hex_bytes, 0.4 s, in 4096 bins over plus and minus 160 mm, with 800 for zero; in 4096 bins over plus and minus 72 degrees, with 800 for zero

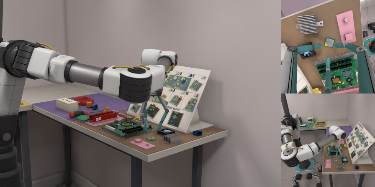R 43 467 1474, 0 100 0, -99 0 12, 47, tips 0 -30 199, 26 15 200, -26 15 200. Base. Camera 510, 0 21 98, 100 0 0

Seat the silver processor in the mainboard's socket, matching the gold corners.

80080B8657FE7FF8CFBAA800800800800800800800800800800800800
